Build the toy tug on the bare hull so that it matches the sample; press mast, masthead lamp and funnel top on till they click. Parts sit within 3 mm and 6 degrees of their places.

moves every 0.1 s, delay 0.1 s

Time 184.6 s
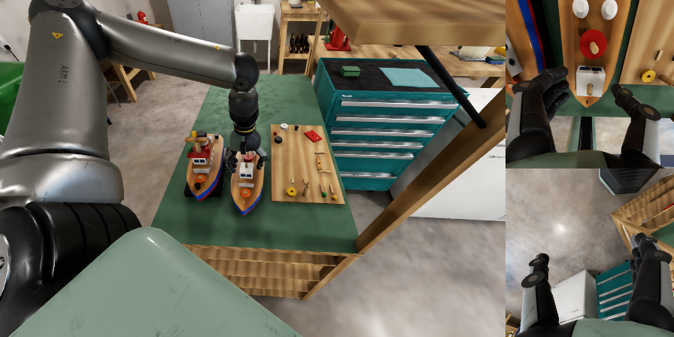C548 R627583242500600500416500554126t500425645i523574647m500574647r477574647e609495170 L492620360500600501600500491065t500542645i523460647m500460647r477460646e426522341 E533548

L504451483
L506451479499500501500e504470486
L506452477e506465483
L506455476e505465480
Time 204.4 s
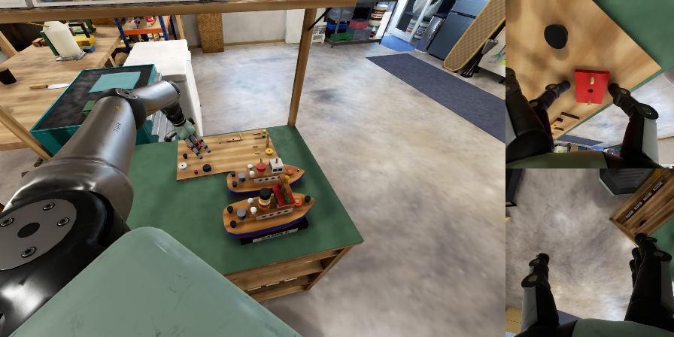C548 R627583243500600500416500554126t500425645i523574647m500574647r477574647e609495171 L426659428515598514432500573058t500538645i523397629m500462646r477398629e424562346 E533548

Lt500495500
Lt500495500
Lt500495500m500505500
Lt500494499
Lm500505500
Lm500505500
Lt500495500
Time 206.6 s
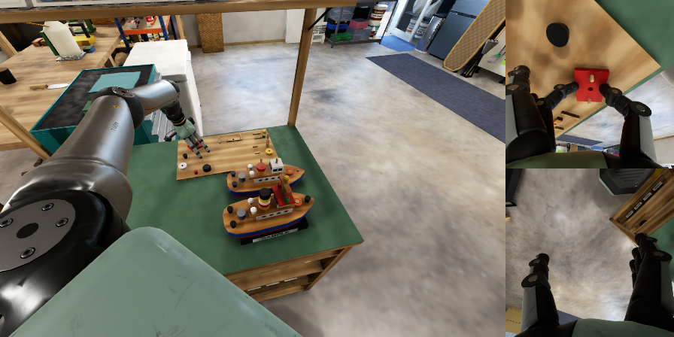C548 R627583243500600500416500554126t500425645i523574647m500574647r477574647e609495170 L426658427515598514431500573030t500524643i523411639m500476645r477410639e423561345 E533548

L531475480500491500500t500485495i500507504m500523492r500505503
L537473476500489500500t500491497m500515495r500507504
L539475476500488500500i500504502r500503502e486487492
L541476476500488500500t500490497m500516495r500502501e491488496
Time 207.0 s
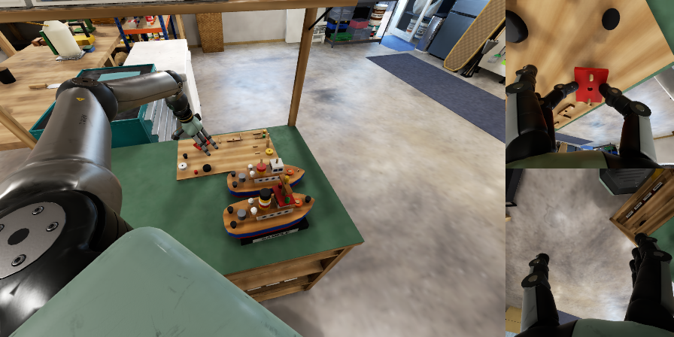C548 R627583242500600500416500554126t500425645i523574647m500574647r477574647e609495170 L441647419512598516421500562031t500523643i523419644m500475645r477416643e410552340 E533548

L540478476500488500500t500487496m500521493e496490498
L540479476499488499500t500483494i500502500m500525490r500501500
L541478475499488499500t500480492m500529487r500501500
L541479475499488500500t500477490i500501500m500534484r500502501
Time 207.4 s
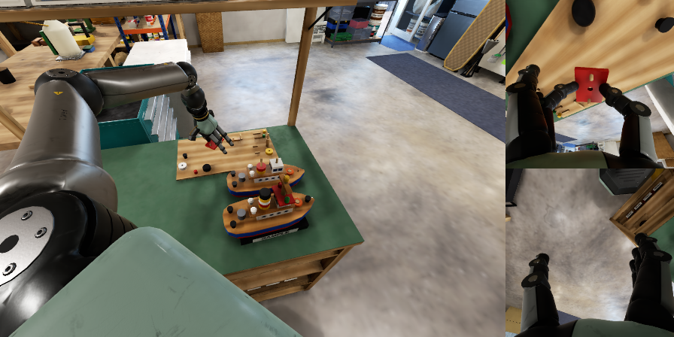C548 R627583243500600500416500554126t500425645i523574647m500574647r477574647e609495170 L456639410510598518412500548031t500524644i523421645m500475645r477417643e408549339 E533548

L541479476500488500500t500474488m500538481r500503501
L542480475500488500500m500538480r500503501
L542481474499488500500e523488510
L541482475499488500500r500503501e528479510
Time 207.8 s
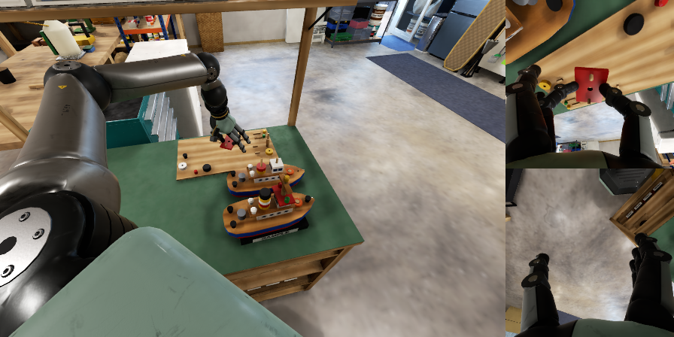C548 R627583243500600500416500554126t500425645i523574647m500574647r477574647e609495170 L474630400506598520405499531031t500524644i523422645m500475645r477420644e414547342 E533548

L541482475500487500500e532473509
L541483475500487500500e535471507
L542484475499488500500e540469505
L542486474499487500500e544470503
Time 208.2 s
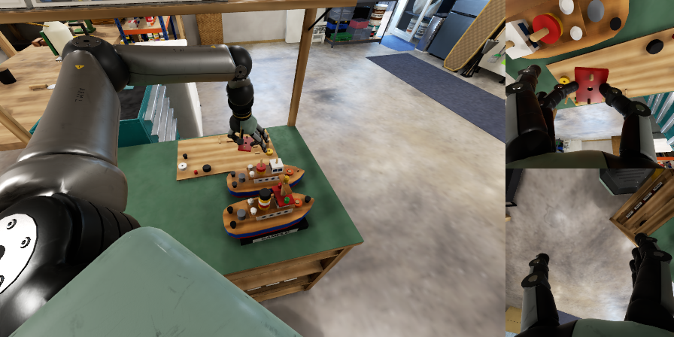C548 R627583242500600500416500554126t500425645i523574647m500574647r477574647e609495170 L493623389502598521401500512031t500524644i523422645m500475645r477422645e427536345 E533548

L543489474500487500500e545475501
L543493474500487499500e547480499
L539498476499488499500e544490499
L530505481499491500500
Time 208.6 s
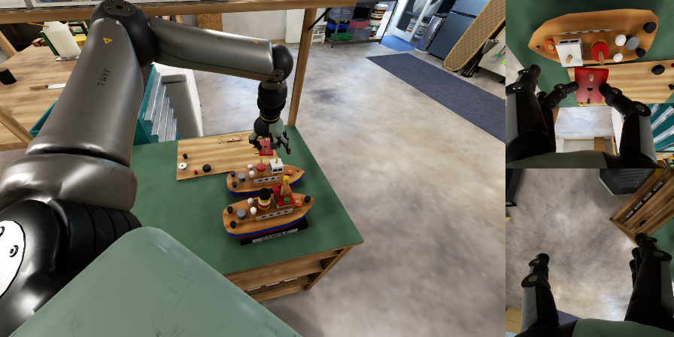C548 R627583242500600500416500554126t500425645i523574647m500574647r477574647e609495170 L514618377498598521400500490031t500524644i523422645m500475645r477422645e451524346 E533548

L520512487500494500500
L510512493500497499500t500477490i500501501m500534484
L502508497500499499500t500483494i500504502m500525490r500503501
L499503499t500489497m500516495r500504502
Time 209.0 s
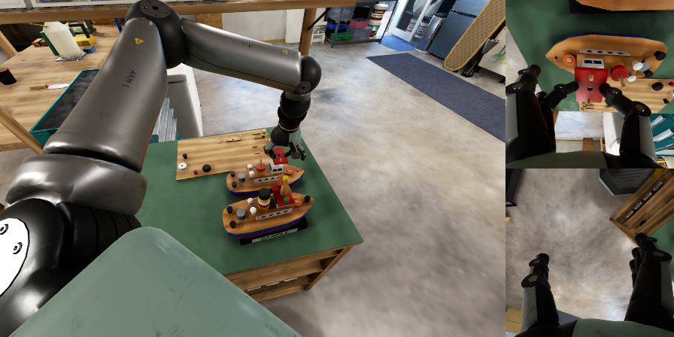C548 R627584242500600500416500554126t500425645i523574647m500574647r477574647e609495170 L521622373496598520402499483031t500524644i523422645m500475645r477422645e457526346 E533548

Lt500490497i500502501m500515495r500502501
Li500499500r500499500
Li500498499
hold
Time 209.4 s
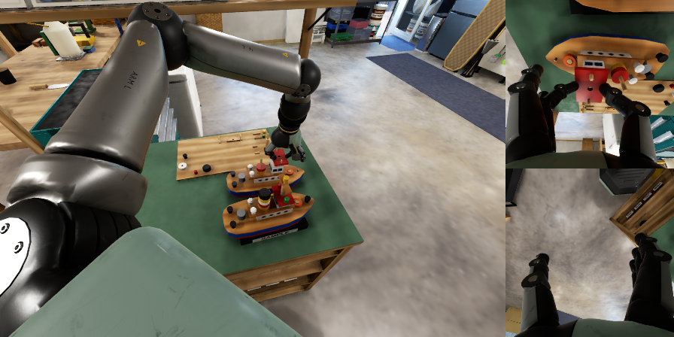C548 R627583242500600500416500554126t500425645i523574647m500574647r477574647e609495170 L522623373496598520402500482031t500524644i523424646m500475645r477424646e458527347 E533548

hold
L497499500
hold
hold
hold
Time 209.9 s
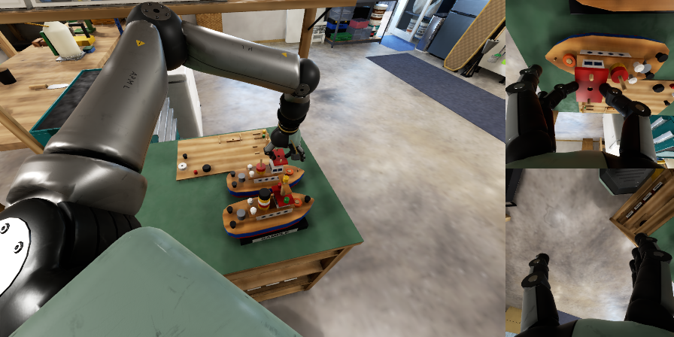C548 R627583242500600500416500554126t500425645i523574647m500574647r477574647e609495170 L521623373496598520402500482031t500524644i523423645m500475645r477424646e457527347 E533548

L499500500
L497501502498499500500
L495502503496499500500
L496503502496500499500
L498504500
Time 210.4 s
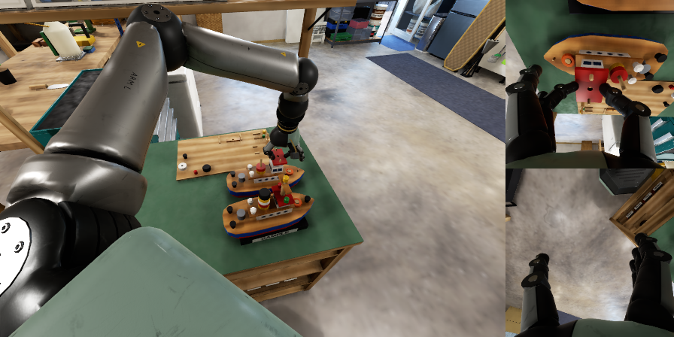C548 R627583242500600500416500554126t500425645i523574647m500574647r477574647e609495170 L521624374496598517402499482031t500524644i523423645m500475645r477424646e457527347 E533548

L498505499500500500500
L499505499
L499505499
L499505499
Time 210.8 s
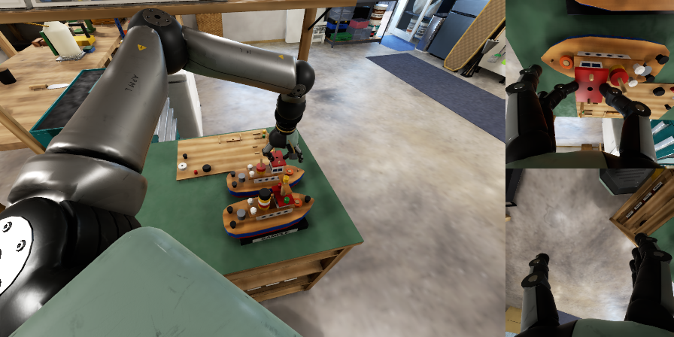C548 R627583242500600500416500554126t500425645i523574647m500574647r477574647e609495170 L520626374497599516402500482031t500524644i523423645m500475645r477424646e457529347 E533548

L499505499
L499505500
L499505500
L499504499
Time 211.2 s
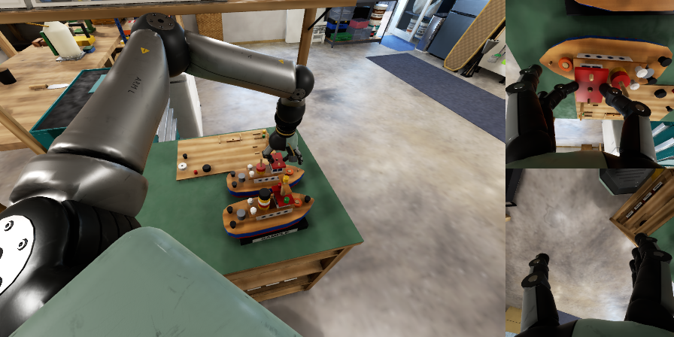C548 R627583242500600500416500554126t500425645i523574647m500574647r477574647e609495170 L520629374496599516402499482031t500524644i523423645m500475645r477424646e457531348 E533548

L499504499
L499503499
hold
hold
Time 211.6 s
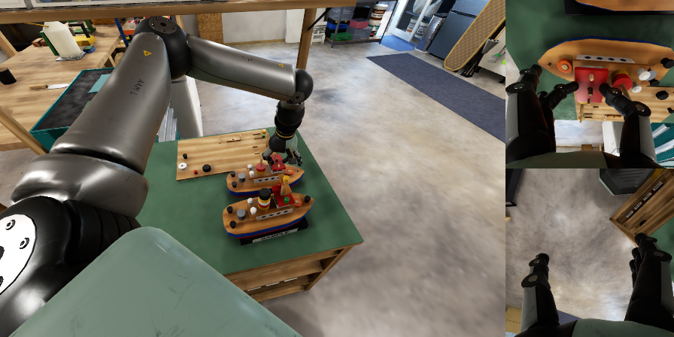C548 R627583242500600500416500554126t500425645i523574647m500574647r477574647e609495170 L520631374497599516402500482031t500524644i523423645m500475645r477424646e457532348 E533548

Lt500491497i500497499m500513496r500497499
Lt500500499i500488494m500504499r500488494
Lt500510501i500481489m500493501r500486492
Lt500514501i500482488m500488501r500479486
Lt500515501i500487491m500486501r500483488
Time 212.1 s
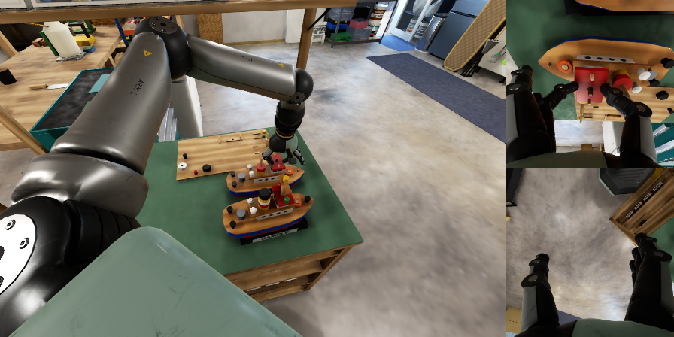C548 R627583242500600500416500554126t500425645i523574647m500574647r477574647e609495170 L521631374497599516402500482040t500529644i523407637m500471646r477409638e457532348 E533548

Lt500514501i500490492m500491501r500488491
Lt500507500m500497500
Lt500501500
L499495499i500499499m500501500
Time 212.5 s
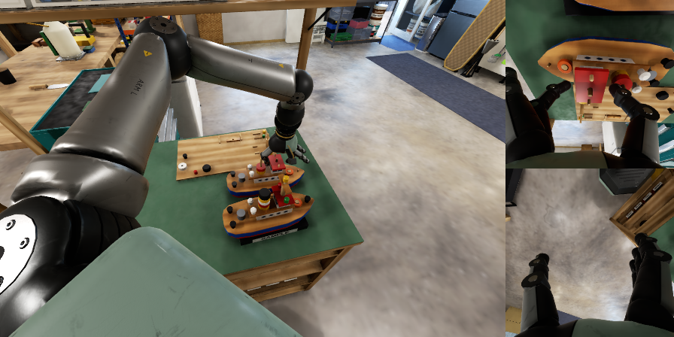C548 R627583242500600500416500554126t500425645i523574647m500574647r477574647e609495170 L520631374497599516402499482060t500540645i523398629m500463647r477398630e457532348 E533548

L499487499
L494479502e495487497
L483473506500502500500
L470474509500503500500
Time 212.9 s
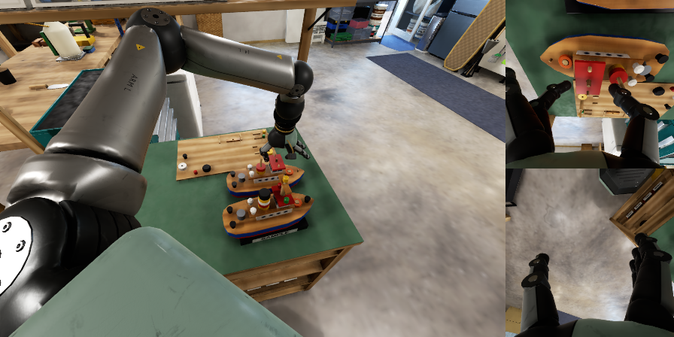C548 R627584242500600500416500554126t500425645i523574647m500574647r477574647e609495170 L517623375497599516401500483058t500539645i523397629m500464647r477398630e453527347 E533548

L458484513501504500500
L453495516501504499500
L451501517500504499500e459504495
L451504517501504500500e461505493
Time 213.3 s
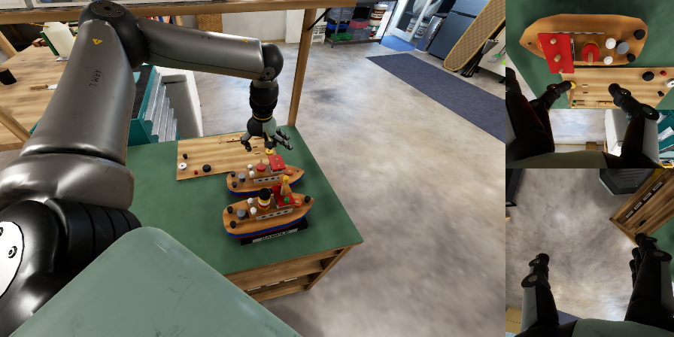C548 R627583242500600500416500554126t500425645i523574647m500574647r477574647e609495170 L498619381499599517401501489058t500539645i523397629m500464647r477398630e434526345 E533548

L453506516501505500500e462507492
L452508516501505500500
L453509516501504500500
L454510516501504500500
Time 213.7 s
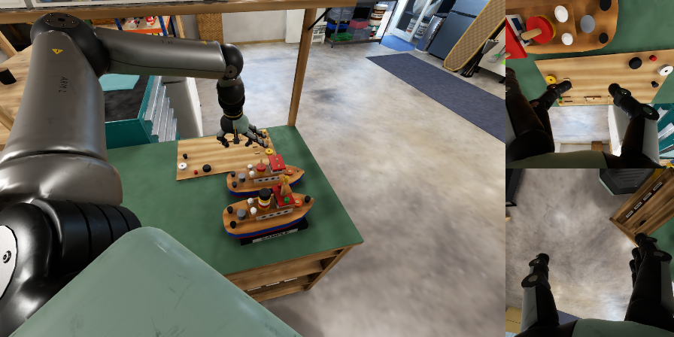C548 R627583243500600500416500554126t500425645i523574647m500574647r477574647e609495170 L480623388501598518400501496058t500539645i523397629m500464647r477398630e421529342 E533548

L453512516501504499500
L454513515501504499500
L453514515501504500500
L454514515501505500500e476521488
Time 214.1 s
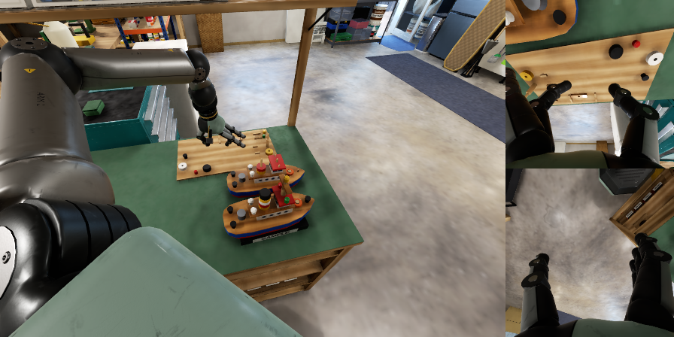C548 R627583243500600500416500554126t500425645i523574647m500574647r477574647e609495170 L460628395503598518400503502058t500539645i523397629m500464647r477398630e407536336 E533548

L455515515501505500500e480520489
L455517514501504500500e484515490
L457517514501504499500e486516491
L457518514501504499500
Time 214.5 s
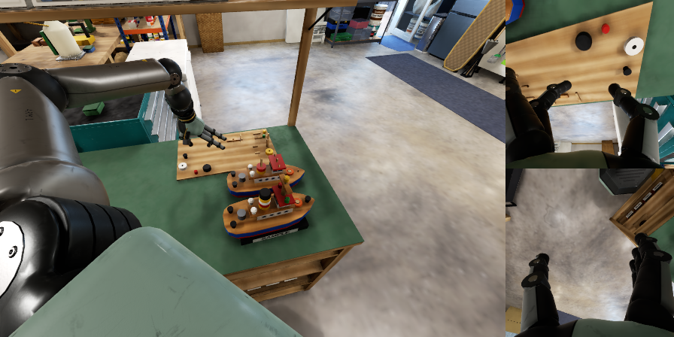C548 R627583243500600500416500554126t500425645i523574647m500574647r477574647e609495170 L438637402506598519401504510058t500539645i523397629m500464647r477398630e396546330 E533548

L457521514501504500500
L463520513501504500500
L472519509
L481516505501501500500
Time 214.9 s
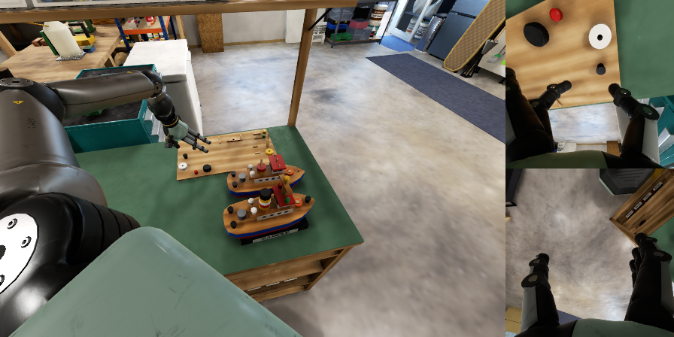C548 R627583243500600500416500554126t500425645i523574647m500574647r477574647e610495170 L424645407507598519401504515058t500539645i523397629m500464647r477398630e394549329 E533548

L490511502501501500500
L496505500
hold
hold
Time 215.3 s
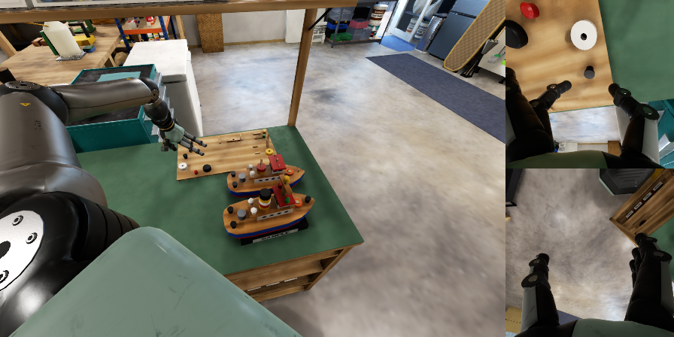C548 R627583243500600500416500554126t500425645i523574647m500574647r477574647e610495170 L419650409507598519401504516058t500539645i523397629m500464647r477398630e395551329 E533548

L501499499
hold
L501500498t500497500m500503500
L501502498t500494500m500507500
L501504498501500500500t500490500m500510500
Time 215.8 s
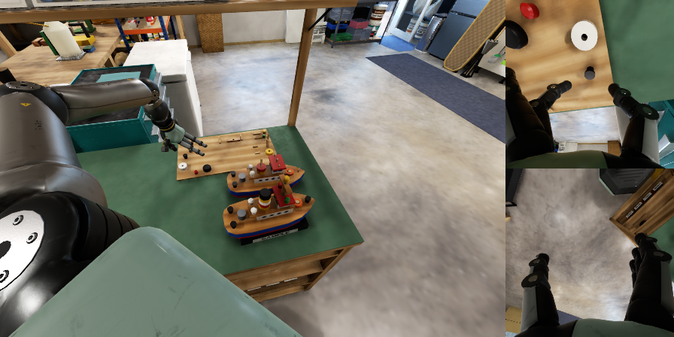C548 R627583243500600500416500554126t500425645i523574647m500574647r477574647e610495170 L420650409507598519401504516056t500538645i523397629m500465647r477398630e395551329 E533548

L502507497t500490500m500505500
L502508496t500495500m500505500
L502508498t500495500m500504500
L501507499t500495499i500501501m500510498r500501500
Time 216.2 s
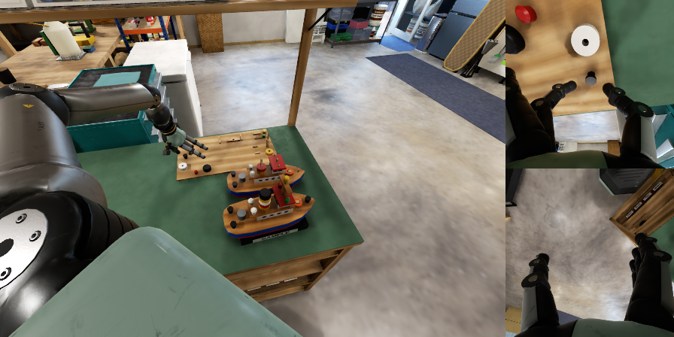C548 R627583243500600500416500554126t500425645i523574647m500574647r477574647e610495170 L420654408507598520401504516039t500529645i523397629m500472647r477398630e395552329 E533548

L500506498t500499500i500500501m500501500r500499499
L500504499t500499500m500499500r500498498
L500503499m500497501r500497497
Lr500497497
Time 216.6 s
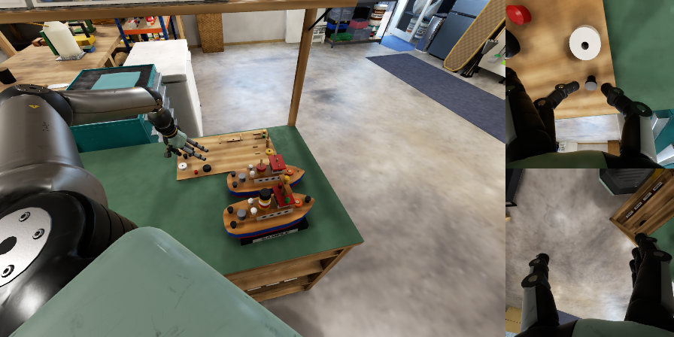C548 R627583243500600500416500554126t500425645i523574647m500574647r477574647e610495170 L420657408507598520401504516034t500527645i523398630m500475646r477399631e396553330 E533548

L500500499i500499499r500497497
hold
hold
Li500498498
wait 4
L501498498
hold
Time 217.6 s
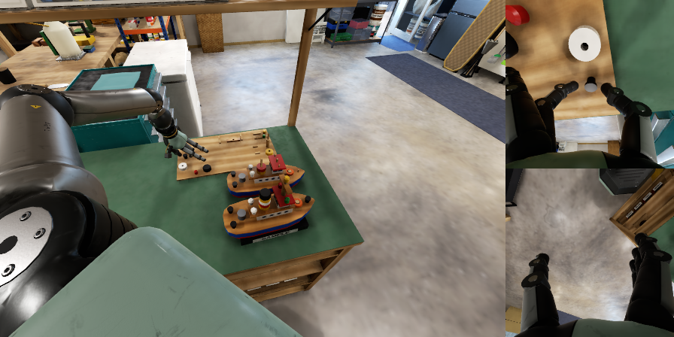C548 R627583243500600500416500554126t500425645i523574647m500574647r477574647e610495170 L420657408507598520401504516034t500527645i523399631m500475647r477400631e396553330 E533548

L501498498
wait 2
L499499499t500499500i500498498m500502500r500498498
L498499500t500496500m500505500
Lm500505500
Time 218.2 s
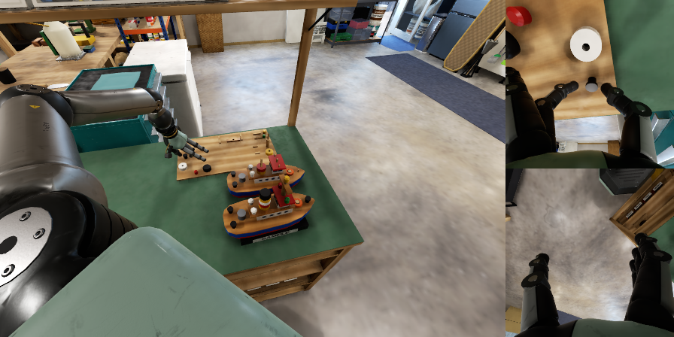C548 R627583243500600500416500554126t500425645i523574647m500574647r477574647e610495170 L420657408507598520401504516034t500527645i523399631m500475647r477400631e396553330 E533548

L500499499t500496500i500498498m500505500r500497497
Lt500496500m500505500
Lt500496500m500505500
Lt500496500m500505500
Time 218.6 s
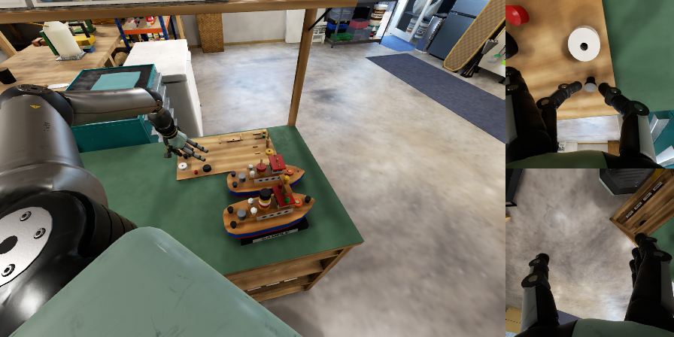C548 R627583243500600500416500554126t500425645i523574647m500574647r477574647e610495170 L420657408507598520401504516024t500522645i523400631m500481647r477401632e396553330 E533548

Lt500496500m500505500
Lt500496500m500506500
Lt500498499i500498498m500504498r500497497
Lt500495498i500501500m500509496r500499499
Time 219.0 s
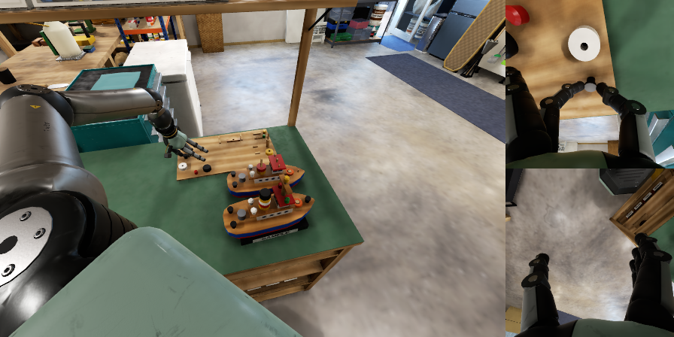C548 R627583243500600500416500554126t500425645i523574647m500574647r477574647e610495170 L420657408507598520401504516017t500519645i523400632m500485648r477401632e396553330 E533548

L501498499i500504503m500510495r500503503
L504492501t500493498i500506505m500510496r500505504
L510486503i500505504r500506504
L524486509i500503502r500505504
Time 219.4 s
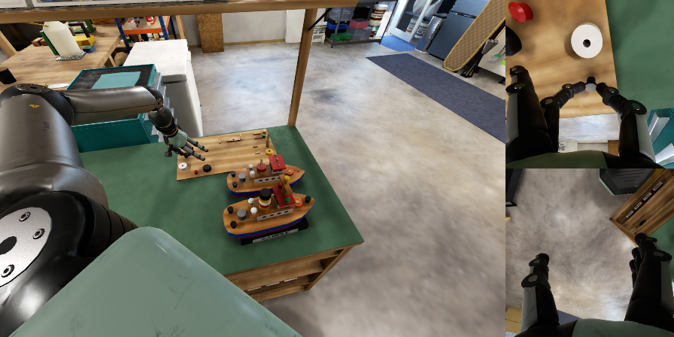C548 R627583243500600500416500554126t500425645i523574647m500574647r477574647e610495170 L422654409507598520401504516015t500519645i523408638m500486646r477406637e396552331 E533548

L539488514i500503502r500506504
L548490516r500506504
L551491515i500502501r500504502
L551490512i500502501r500503502
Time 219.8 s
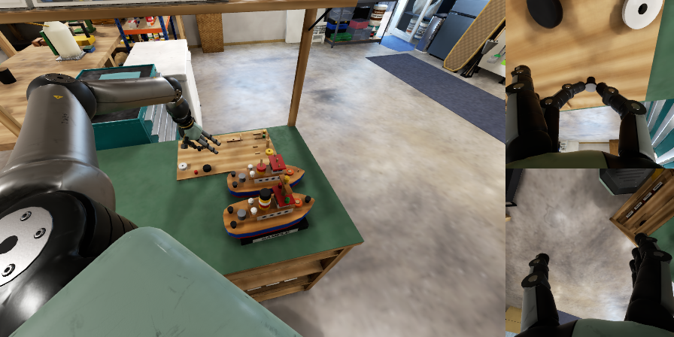C548 R627583243500600500416500554126t500425645i523574647m500574647r477574647e610495170 L438651416507598520401504516015t500519645i523410640m500486646r477412641e405551337 E533548

L552489509i500503502r500503501
L551491506i500504502m500509497r500504502
L553491504500502499500
L554491501500505499500i500502501r500504502
